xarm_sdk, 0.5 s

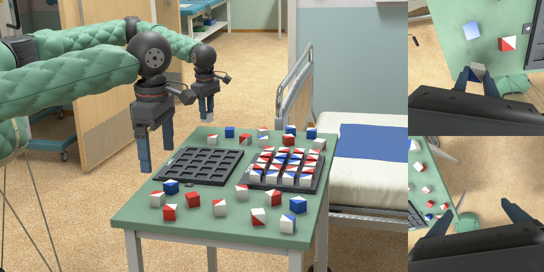R 846 -372 270, 0 0 -100, 0 -100 0, 110. L 682 450 80, 0 0 -100, -35 -94 0, 31. Camera 1277 -1334 695, -30 89 -35, 95 30 -5
right.set_servo_cartesian([846.1, -371.6, 270.2, 179.9, 0.1, -0.1])
right.set_gripper_position(850)
left.set_servo_cartesian([682.1, 449.5, 80.2, 179.9, 0.0, -20.3])
left.set_gripper_position(241)

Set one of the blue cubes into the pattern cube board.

right.set_servo_cartesian([847.3, -371.9, 269.7, 179.9, 0.0, 0.0])
left.set_servo_cartesian([697.6, 333.6, 89.5, 179.9, 0.2, -13.5])
left.set_gripper_position(163)
